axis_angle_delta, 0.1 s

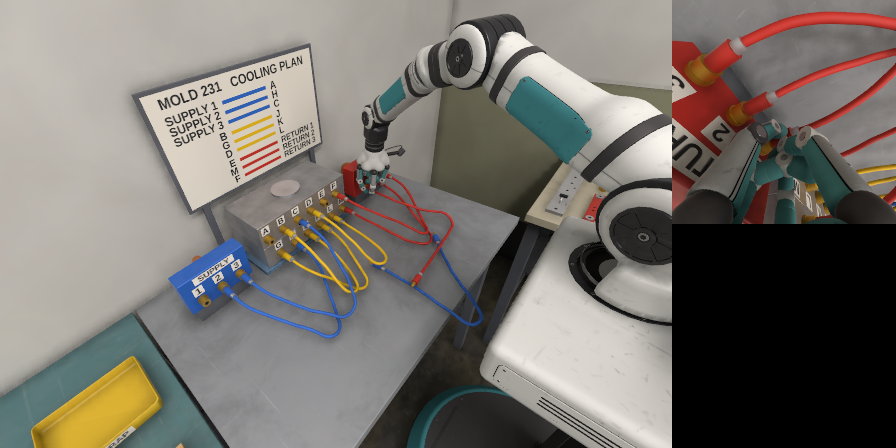R 711 -254 84, 9 1 -100, -12 99 0, 16, tips 0 -7 146, -14 4 120, 11 18 150, -8 18 151, 20 6 93. Base. Camera 140 459 678, 57 -53 -63, -73 -68 -9

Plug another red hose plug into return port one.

position: 0.0 0.1 0.1; rotation: -0.05 0.95 0.30 0.8; gripper: 0.1; thumb: 0.0 1.8 -1.3; index: -0.2 0.2 -0.3; middle: -1.0 -1.7 -1.0; ring: 0.8 -1.9 -1.0; little: -0.2 -0.1 0.5
base: 0.0 0.0 0.0
